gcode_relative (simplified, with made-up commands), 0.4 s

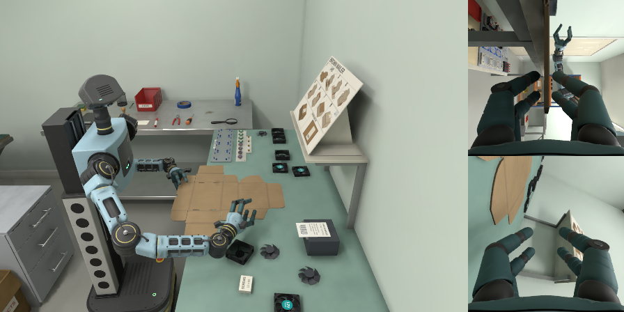R 622 -270 909, 57 82 6, -33 16 93, 38, tips 19 -27 131, 19 27 131, -19 27 131, -19 -27 131. L 336 79 801, 41 -91 0, -1 0 100, 18, tips 19 17 131, 19 -17 131, -19 -17 131, -19 17 131. Base. Camera 509 -1251 1698, 6 87 -49, 100 -8 -3

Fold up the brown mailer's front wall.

T1 G91 G1 X0.0 Y0.0 Z0.0 A0.0 B0.0 C0.0 S38.2
T2 G91 G1 X0.0 Y0.0 Z0.0 A0.0 B0.0 C0.0 S4.0
T2 M100 (thumb) 0.0 -6.9 0.0
T2 M100 (index) 0.0 6.2 0.0
T2 M100 (middle) 0.0 6.2 0.0
T2 M100 (ring) 0.0 -6.2 0.0
